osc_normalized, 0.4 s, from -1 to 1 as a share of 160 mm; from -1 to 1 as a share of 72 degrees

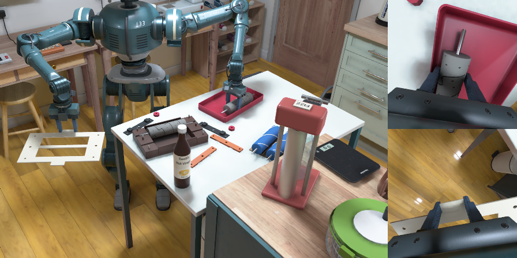R 546 -210 108, 1 0 -100, -5 100 0, 49. L 212 502 32, 1 0 -100, -70 -72 -1, 54. Base. Camera 1941 279 1099, -82 2 -57, 1 100 2

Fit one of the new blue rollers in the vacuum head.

[0.000, 0.000, 0.000, 0.000, 0.000, 0.000, 0.29, 0.002, 0.000, 0.027, 0.000, 0.000, 0.000, -0.19, 0.000, 0.000, 0.000]
